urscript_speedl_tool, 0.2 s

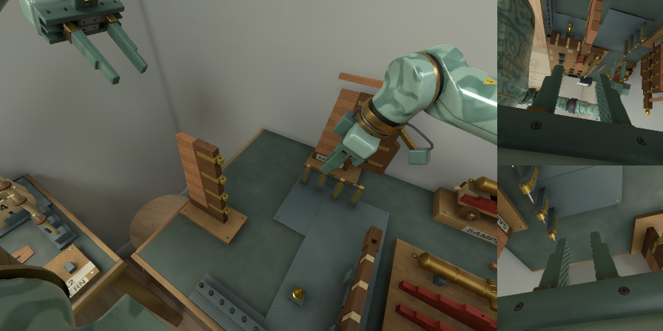R 176 321 323, -28 94 18, -55 0 -84, 26. L -192 128 339, 59 71 -38, 54 0 84, 40. Base. Camera 486, 0 71 70, 100 0 0

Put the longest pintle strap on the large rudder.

speedl(in_tool([0.122, -0.156, 0.050, -0.02, 0.06, 0.00]), a=5) # right
rq_move(195) # right
speedl(in_tool([0.000, 0.000, 0.000, 0.00, 0.00, 0.00]), a=5) # left
rq_move(163) # left
set_base([0.000, 0.000, 0.00])
